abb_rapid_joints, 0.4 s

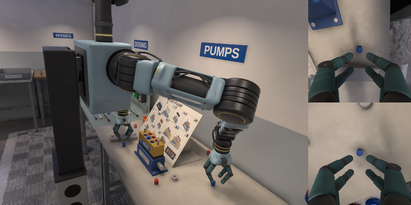R joints 83 55 -123 96 -100 52 -104, 432 -295 863, 0 0 -100, 87 -50 0, 27, tips 19 -22 131, 19 22 131, -19 22 131, -19 -22 131. L joints 64 62 -125 138 -146 66 -97, 199 197 864, 0 0 -100, -98 18 0, 27, tips 19 22 131, 19 -22 131, -19 -22 131, -19 22 131. Torso joints 806. Base. Camera -144 -723 1410, 48 82 -32, 87 -49 5
T_ROB_R: MoveAbsJ [82.7,54.9,-122.6,96.1,-100.2,52.2,-104.2], vmax, fine, tool0;
T_ROB_R: g_MoveTo 27.4;
T_ROB_R: Set_thumb [18.8,-21.7,130.8];
T_ROB_R: Set_index [18.6,21.9,131.1];
T_ROB_R: Set_middle [-18.6,21.7,130.9];
T_ROB_R: Set_ring [-18.6,-21.8,131.1];
T_ROB_L: MoveAbsJ [63.8,61.6,-125.5,137.7,-146.4,65.9,-96.8], vmax, fine, tool0;
T_ROB_L: g_MoveTo 27.1;
T_ROB_L: Set_thumb [18.7,21.7,130.7];
T_ROB_L: Set_index [18.6,-21.6,130.8];
T_ROB_L: Set_middle [-18.6,-21.7,131.0];
T_ROB_L: Set_ring [-18.6,21.5,131.1];
Set_torso [805.7];
Set_base [0.0,0.0,0.0];

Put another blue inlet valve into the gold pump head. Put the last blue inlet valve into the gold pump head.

T_ROB_R: MoveAbsJ [78.4,51.7,-122.7,91.2,-100.7,48.6,-104.4], vmax, fine, tool0;
T_ROB_R: Set_thumb [18.8,-21.8,130.8];
T_ROB_R: Set_index [18.6,22.0,131.1];
T_ROB_R: Set_ring [-18.6,-21.8,131.0];
T_ROB_L: MoveAbsJ [60.2,57.8,-125.5,131.6,-148.7,62.8,-95.3], vmax, fine, tool0;
T_ROB_L: g_MoveTo 27.4;
T_ROB_L: Set_thumb [18.7,21.9,130.8];
T_ROB_L: Set_index [18.6,-21.9,130.9];
T_ROB_L: Set_middle [-18.6,-22.1,131.1];
T_ROB_L: Set_ring [-18.6,21.8,131.2];
Set_base [-0.1,0.1,0.0];
